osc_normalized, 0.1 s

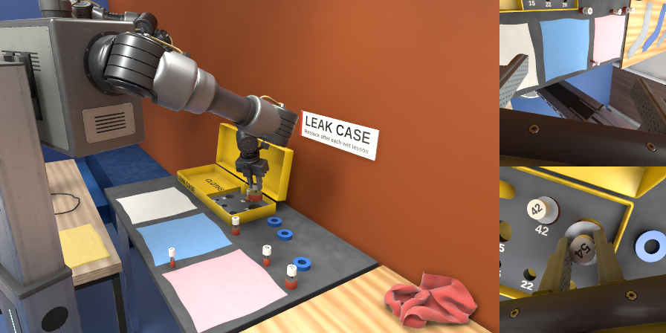R 611 -142 913, 33 6 -94, 18 -98 0, 24. L 536 178 1256, -16 -63 -76, -47 -63 62, 110. Base. Camera -350 -877 1427, 74 59 -34, 63 -78 1

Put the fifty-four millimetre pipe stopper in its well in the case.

[0.000, -0.002, -0.048, 0.000, 0.000, 0.000, 0.66, 0.000, 0.000, 0.000, 0.000, 0.000, 0.000, -1.00, 0.000, 0.000, 0.000]
